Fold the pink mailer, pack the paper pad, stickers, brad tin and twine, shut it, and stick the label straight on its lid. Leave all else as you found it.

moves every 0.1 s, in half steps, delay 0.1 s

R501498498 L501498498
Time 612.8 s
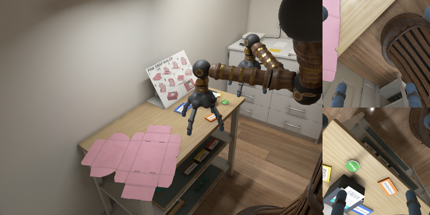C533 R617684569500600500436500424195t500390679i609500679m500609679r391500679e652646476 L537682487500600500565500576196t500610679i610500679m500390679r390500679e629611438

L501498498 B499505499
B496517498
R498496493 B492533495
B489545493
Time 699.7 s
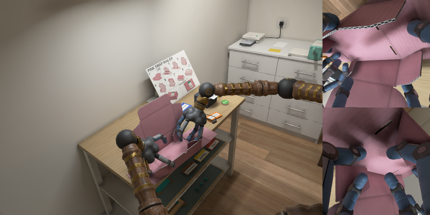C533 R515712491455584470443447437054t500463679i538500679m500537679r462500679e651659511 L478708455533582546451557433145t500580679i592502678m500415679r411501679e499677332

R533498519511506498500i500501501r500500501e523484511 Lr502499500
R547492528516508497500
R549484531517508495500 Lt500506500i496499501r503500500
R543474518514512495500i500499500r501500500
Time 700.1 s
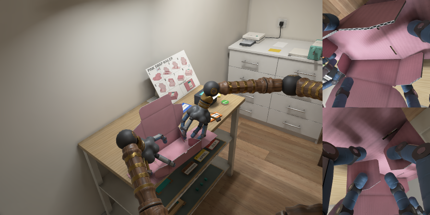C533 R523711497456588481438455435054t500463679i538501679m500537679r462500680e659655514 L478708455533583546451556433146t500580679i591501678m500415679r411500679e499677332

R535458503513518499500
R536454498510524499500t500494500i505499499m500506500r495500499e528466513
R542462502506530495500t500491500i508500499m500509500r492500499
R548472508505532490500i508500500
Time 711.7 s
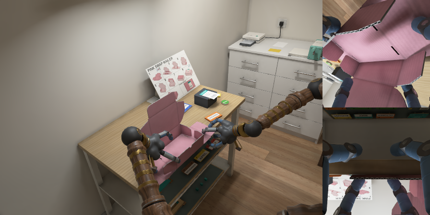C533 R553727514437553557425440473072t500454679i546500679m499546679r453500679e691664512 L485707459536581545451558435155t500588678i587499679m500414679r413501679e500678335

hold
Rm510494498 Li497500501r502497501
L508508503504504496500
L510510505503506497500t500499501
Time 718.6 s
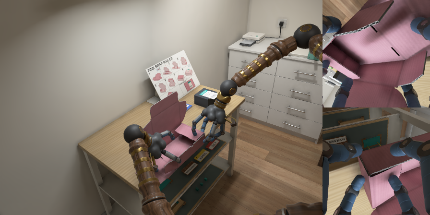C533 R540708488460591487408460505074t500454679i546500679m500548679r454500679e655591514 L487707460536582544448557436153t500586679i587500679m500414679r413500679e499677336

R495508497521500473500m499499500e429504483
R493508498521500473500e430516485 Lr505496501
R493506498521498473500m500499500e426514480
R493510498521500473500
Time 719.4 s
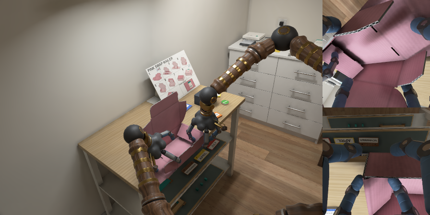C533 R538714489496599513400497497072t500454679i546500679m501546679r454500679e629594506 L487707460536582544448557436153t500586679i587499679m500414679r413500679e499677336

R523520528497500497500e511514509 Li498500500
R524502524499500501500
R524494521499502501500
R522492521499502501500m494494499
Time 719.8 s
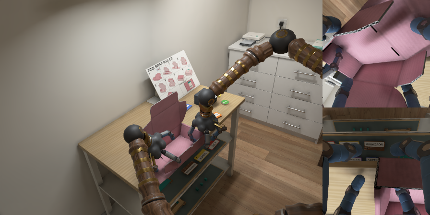C533 R542717494498599511400498497078t500454679i546500679m506552680r454500679e633595508 L487707460536582544448557436153t500586679i587500679m500414679r413500679e499677336

R520490522499502501500m493489498 Lr505497500
R517492519m492485497 Li499500500
R512494513m490482496 Lt500519497
Rm488479495 Lt500520497
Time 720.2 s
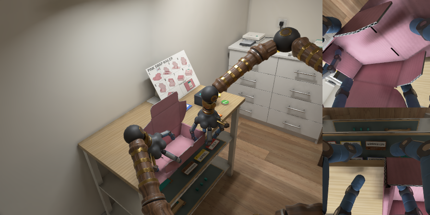C533 R544716497497600509400497496084t500454679i546500679m510558681r454500679e636595509 L487708460537582544448557437151t500584679i587499679m500414679r413499679e500677336

Rm486477494 Lr504499501
Rm485475493 Lt500521497i499501501
R511494512m483473492
R512490519m483472491
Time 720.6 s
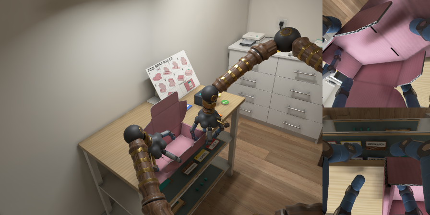C533 R545715497497600509400497496079t500454679i546500679m507553680r454500679e637595509 L487707460537582544448557437151t500584679i587500679m500414679r414498679e500677336

R512488519m484474491 Lt500522497i499500500r504500500
Rm484478491 Li501500500r498502500
Rm485481492 Lr497502499
Lr496501499
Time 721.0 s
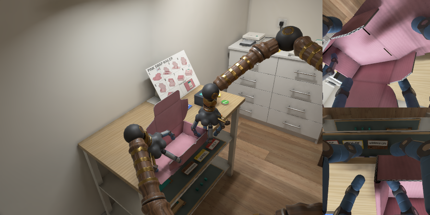C533 R546714499497600509400497497066t500454679i546500679m496540677r454500679e638594510 L487707460536583543447556436155t500588679i586500679m500414679r415499680e499676336

Rm491487494 Li501500499
Rm492490496 Lt500516497r499500500
Rm496493498
Rm498496499 Lt500514497
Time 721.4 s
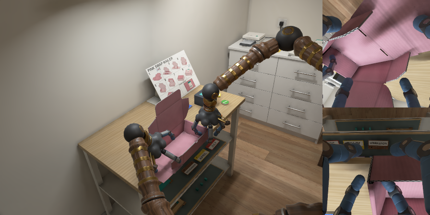C533 R546714499497600510400497497062t500454679i546500679m491536675r454500679e638594510 L487707460535583542447555436158t500591678i587500679m500414679r413500679e499676336

Rm499499500 Lt500512498
Rm500501501 Lt500510498
R505506506m501503501e497504500 Lt500509499
R507512510m502504502e499508501 Lt500508499
R511514515m499505502e501512504 Lt500507499
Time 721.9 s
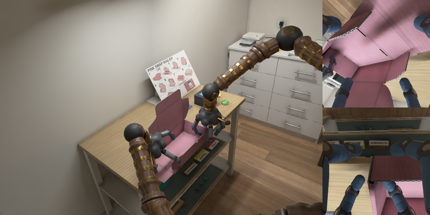C533 R546715500497599510400497498065t500454679i546500679m495539676r454500679e638594510 L487707460535584542446555436159t500592678i587500679m500414679r413500679e499676337

R513514518m500504502 Lt500507500
R516508518m499502501 Lt500506500
R519502521m497500500 Lt500505500
R519496521
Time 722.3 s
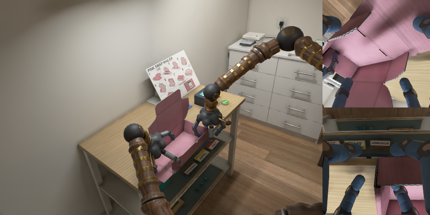C533 R548716503496599510400497497075t500454679i546500679m501549680r454500679e641594511 L486707460535583542447555436156t500589679i587500679m500414679r413500679e499676336

R517492519m494494499 Lt500507500
R515490516m494491498 Lt500509499
R515488514m493489497 Lt500510499
R511490509m493487497
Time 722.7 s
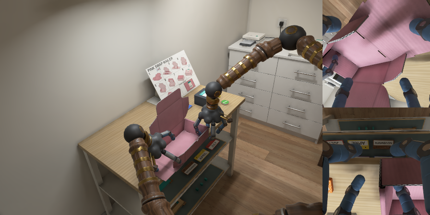C533 R551715506497600509400497497079t500454679i546500679m502553680r454500679e644594512 L487708460536583543447556436151t500584679i587500679m500414679r413500679e499676336

Rm494488497 Lt500512499
Rm494488497
Rm495490497
Lt500512498
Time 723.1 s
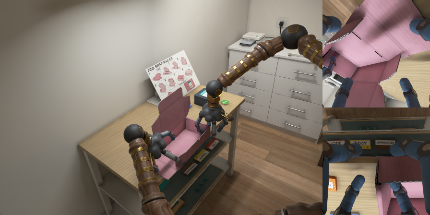C533 R552714507497599510400497497072t500454679i546500679m499546679r454500679e645593512 L487708460536583543447556436152t500585679i587500679m500414679r413500679e499676336

Rm497493497
Lt500512498
Rm498495498 Lt500511499
Rm498496499
R503506503m499497499
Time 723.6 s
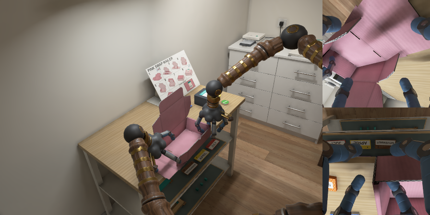C533 R552714507497599510400497498069t500454679i546500679m498543678r454500679e645593512 L487707460536583543447556436154t500587678i587500679m500414679r413500679e499676336

R503514506e493512501 Lt500511499
R508516512m499498500e496512501
R512510516
R516504518m495497500
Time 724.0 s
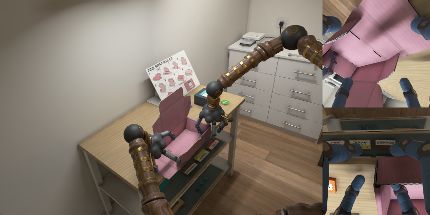C533 R552716508496599510400497497073t500454679i546500679m504547679r454500679e645594512 L487707460536583543447556436153t500586678i587500679m500414679r413500679e499676336

R517498519m493495499
R519496521m492493499
R517494519m491491498 Lt500512499
R512490513m495496499 Lt500505500
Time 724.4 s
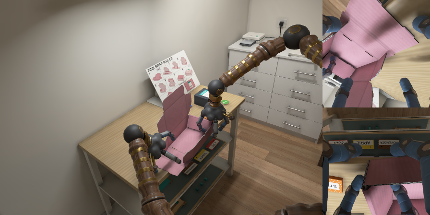C533 R556716512497599510400497498070t500454679i546500679m499544678r454499679e649594513 L487708460536583543447556436157t500590678i587500679m500414679r413500679e499677336

R509488510 Lt500504500
R505492506m498499500 Lt500503501
R503496500m499500500r501501500 Lt500502501
Rm500501500 Lt500502500
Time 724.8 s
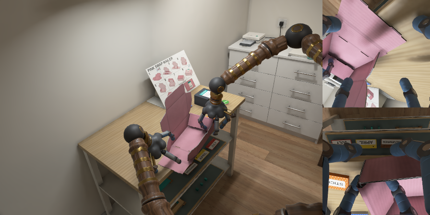C533 R557714514497599510400497498069t500454679i546500679m497543678r453499679e650593513 L486708460536583543447556436156t500589679i587500679m500414679r413500679e499676336

Rm501501500
R500500500500498500500m502502500 L501504499t500502500
R500500503496490498500r502502499e493510501 L500482497t500502500
R500500506492480497500m502502501 L498458491503500497500t500504500i503500500m500497500r497500500
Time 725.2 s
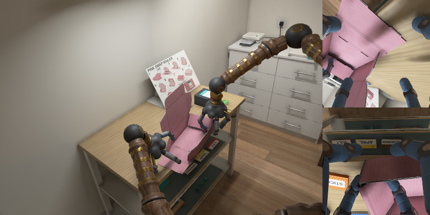C533 R557714514497600508400498495070t500454679i546500679m499544678r454500679e650593513 L486707460536583543447556436157t500590679i587500679m500414679r413500679e499676336

R500500508492474497500m501502501 L495446488494494503500t500507500i508500500m500491500r492500500
R501500507492474497500 L498452489487488509500t500511500i513500501m500486500r486500500
R501500504495484497500 L500460492481484515500t500513500i517500500m500483500r483500500
L500470492478482514500t500510501i515500500m500485500r484500500
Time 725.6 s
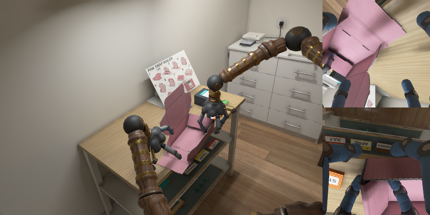C533 R557714516499600502402500478073t500454679i546500679m500546679r455500678e651598515 L485697458528588538450547427182t500602679i601500679m500400679r400500679e496669337

Rr500501500 L499474493478482514500
L499474493478482514500t500506500m500496500e485448525
L499474493476482516500t500503499
L499474493478484514500
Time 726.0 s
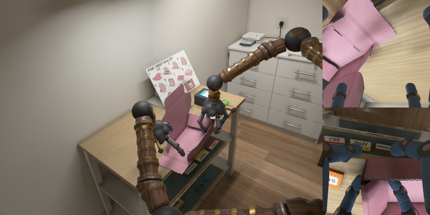C533 R556714516499600502402500478073t500454679i546500679m500546679r454500679e651598515 L484692456513596525457528414196t500610679i610500679m500390679r390500679e492659341

L500484494487490509500
hold
hold
Rr500500501
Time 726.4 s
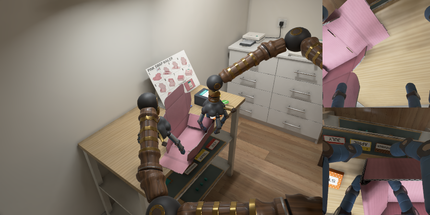C533 R556715516499600502402500478073t500454679i546500679m500547679r454500679e651598515 L484690455508598520460521411196t500610679i610500679m500390679r390500679e492655343

Rt500502500i497500499r499500500 L501498499
Rt500507500i492500500
Rt500512500i488500500
Rt500505500i496500500m500498500r501500500
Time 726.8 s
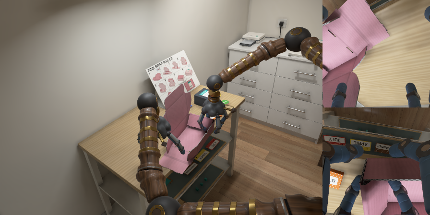C533 R556714516499600502402500478066t500460679i540500679m500547679r453500679e651598515 L484690455508598520460521411196t500610679i610500679m500390679r390500679e492655343

Rt500501498i496500497m500491497r509500497
Rr509500498
Rt500503499i495500498m500488497r512500498
Rt500504499i495500499m499490498r510501498
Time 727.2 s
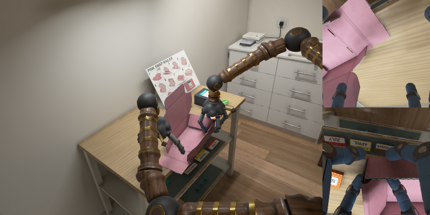C533 R556715516499600502402500478058t500462677i535500676m501540677r460499677e651598515 L484690455508598520460521411196t500610679i610500679m500390679r390500679e492655343

Rt500505499i494500499m499491498r509501498
Rt500504499i494500499m499492498r508501498
Rt500504499i494500498m499492498r508501497
Rt500505499i494500498m499491497r508502497
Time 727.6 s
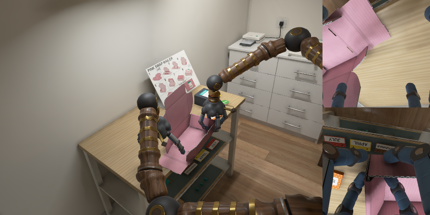C533 R556715516499600502402500478045t500468676i529500675m501533676r467498676e651598515 L484690455508598520460521411196t500610679i610500679m500390679r390500679e492655343

Rt500505499i493500498m499491497r509502497
Rt500505499i492500497m499491497r511502496
Rt500505499i491501497m499491497r512502496
Rt500505498i489501496m499490496r513502495
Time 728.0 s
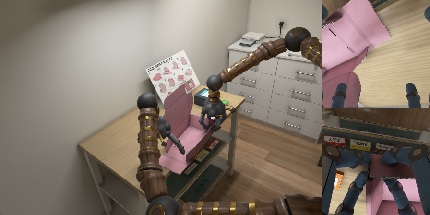C533 R556715516499600502402500478032t500474675i526499675m501526674r471498675e651598515 L484690455508598520460521411196t500610679i610500679m500390679r390500679e492655343

Rt500505498i489501495m499490496r513502495
Rt500502500i493501497m499494498r509502497
Rt500499501i498501500m498498500r505502499
Rt500497502i501501501m498501501r501502500
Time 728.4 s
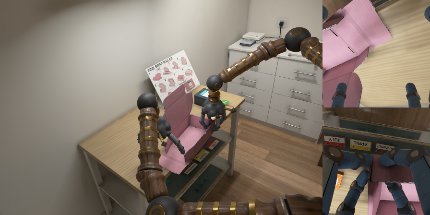C533 R556715516499600502402500478027t500476675i522499674m502524674r474498675e651598515 L484690455508598520460521411196t500610679i610500679m500390679r390500679e492655343

Rt500496502i504501502m498503501r499502500
Rt500495502i505501502m498505502r497502501
Rt500493503i511501504m498509504r493501503
Rm498509505r493501504
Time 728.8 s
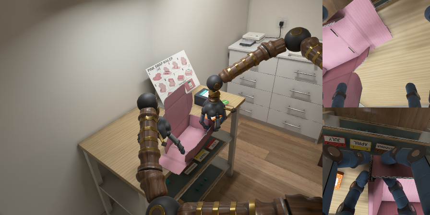C533 R556715516499600502402500478039t500471677i528500677m501529677r470499677e651598515 L484690455508598520460521411196t500610679i610500679m500390679r390500679e492655343

Ri505500502m498508504
Rr498501501
Rr501500499
Rm498500500r502500499
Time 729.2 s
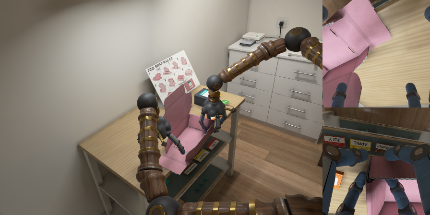C533 R556715516499600502402500478050t500467679i533500679m500537680r465500679e651598515 L484690455508598520460521411196t500610679i610500679m500390679r390500679e492655343

Rm498499499
Rm498498499r502500499
Rm499497499
Rm499496499
Rm499496499r503501499
Rm499495498
R501502499
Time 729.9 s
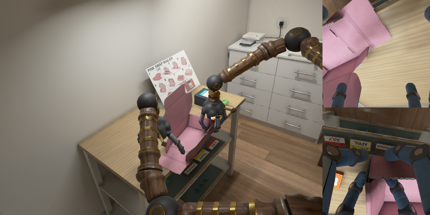C533 R556715516499600502402500478048t500467679i533500679m500535680r466499679e651598515 L484690455508598520460521411196t500610679i610500679m500390679r390500679e492655343

R503506497497502500500m499495498
R504510496497504500500r502502499
R503514497497504500500
R503512497499504499500
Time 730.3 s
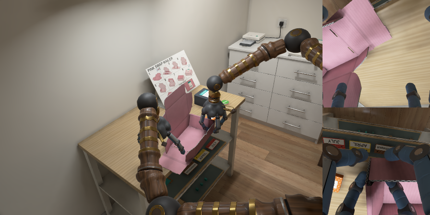C533 R557717516499600500402499480045t500467679i533500679m500532678r467499678e651600515 L484690455508598520460521411196t500610679i610500679m500390679r390500679e492655343

Rr502502500
R501500499500500500500
Rm499499500
Rr501502500
